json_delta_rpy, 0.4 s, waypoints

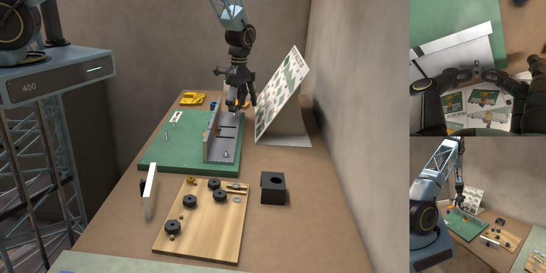R 437 583 62, 0 0 -100, -4 100 0, 15, tips 0 -22 158, 30 100 174, 0 16 160, -30 100 174. Base. Camera 942 -490 518, -47 77 -44, 86 52 -1

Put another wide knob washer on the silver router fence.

{"arm": {"position": {"x": -8.9, "y": -0.7, "z": -4.0}, "rotation": {"roll": -0.8, "pitch": -0.4, "yaw": 0.0}, "grip": 0.00, "thumb": {"thumb_x": 0.0, "thumb_y": 3.1, "thumb_z": -1.3}, "index": {"index_x": 0.0, "index_y": 0.0, "index_z": -0.1}, "middle": {"middle_x": 0.0, "middle_y": -4.7, "middle_z": -2.1}, "ring": {"ring_x": 0.0, "ring_y": -0.4, "ring_z": 0.2}}, "base": {"forward": 0.5, "left": 0.0, "turn_left": 0.0}}
